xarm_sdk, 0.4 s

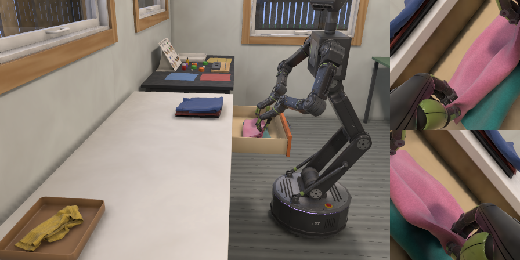R 362 -85 725, 6 -5 -100, 97 25 4, 3, tips 18 44 121, 22 64 126, 4 60 126, -13 55 122, -27 56 109. L 355 124 726, 5 7 -100, -96 28 -3, 3, tips 15 -54 122, 21 -73 125, 3 -72 125, -13 -67 122, -28 -68 109. Base. Camera 515 2147 1534, 12 -92 -38, -99 -13 0
right.set_servo_cartesian([361.7, -85.5, 724.9, 177.7, 3.8, 104.2])
right.set_gripper_position(27)
right.move_thumb(17.5, 44.2, 121.2)
right.move_index(21.8, 64.1, 125.6)
right.move_middle(3.9, 60.4, 126.5)
right.move_ring(-12.6, 55.4, 121.8)
right.move_little(-27.0, 56.3, 109.4)
left.set_servo_cartesian([354.8, 123.9, 726.2, -178.5, 4.3, -106.0])
left.set_gripper_position(27)
left.move_thumb(15.1, -54.4, 121.9)
left.move_index(20.5, -73.2, 125.1)
left.move_middle(3.4, -71.9, 125.3)
left.move_ring(-12.8, -66.6, 121.8)
left.move_little(-28.0, -68.3, 109.1)
base.move(0.0, 0.0, 0.0)

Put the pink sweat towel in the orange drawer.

right.set_servo_cartesian([355.0, -86.6, 716.3, 178.8, 3.7, 104.0])
right.set_gripper_position(0)
right.move_thumb(19.4, 68.9, 108.1)
right.move_index(20.3, 43.2, 117.4)
right.move_middle(4.6, 46.8, 120.3)
right.move_ring(-12.4, 54.0, 122.0)
right.move_little(-27.1, 56.2, 109.4)
left.set_servo_cartesian([348.5, 123.3, 717.8, -179.2, 3.7, -105.8])
left.set_gripper_position(0)
left.move_thumb(19.5, -81.7, 105.4)
left.move_index(19.9, -53.7, 119.9)
left.move_middle(4.0, -59.9, 121.3)
left.move_ring(-12.8, -66.4, 121.8)
left.move_little(-27.9, -68.2, 109.1)
base.move(0.0, 0.2, 0.0)
